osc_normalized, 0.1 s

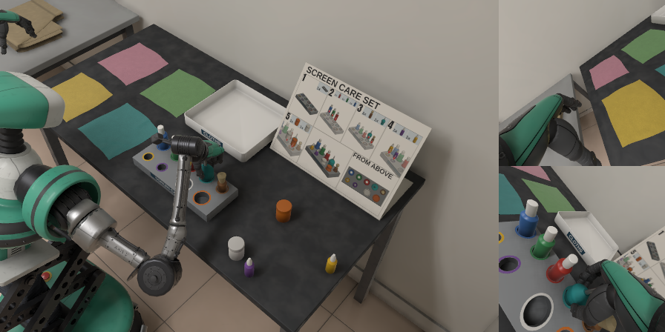R 471 -390 73, -2 -4 -100, 98 21 -3, 33, tips 15 21 124, 24 69 125, 6 69 125, -10 43 56, -22 41 51. L 469 382 215, 0 0 -100, -100 0 0, 96, tips 15 12 123, 21 -106 124, 4 -106 125, -13 -107 122, -28 -104 102. Base. Camera -216 -1005 1124, 55 37 -75, 56 -83 1

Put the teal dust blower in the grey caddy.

[0.000, 0.000, 0.000, 0.000, 0.000, 0.000, 0.61, 0.000, -0.031, 0.006, 0.003, 0.017, 0.004, -0.003, 0.021, 0.009, 0.000, 0.000, 0.000, 0.000, 0.000, 0.000, 0.000, 0.000, 0.000, 0.000, 0.000, 0.000, -1.00, 0.000, 0.000, 0.000, 0.000, 0.000, 0.000, 0.000, 0.000, 0.000, 0.000, 0.000, 0.000, 0.000, 0.000, 0.000, 0.000, 0.000, 0.000]
